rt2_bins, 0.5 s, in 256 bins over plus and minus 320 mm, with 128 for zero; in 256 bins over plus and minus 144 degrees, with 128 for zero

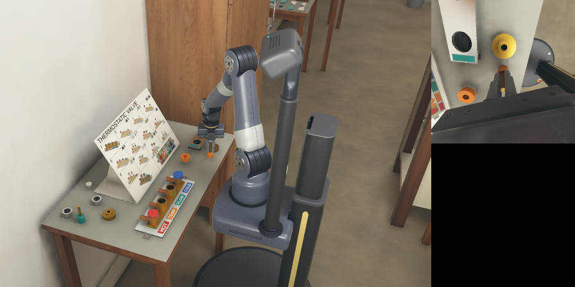R 295 -198 44, 0 0 -100, -93 -38 0, 9. Base. Camera -205 1280 1218, 25 -77 -59, -95 -32 3

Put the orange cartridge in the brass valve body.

0 128 135 140 128 128 131 255 128 128 128
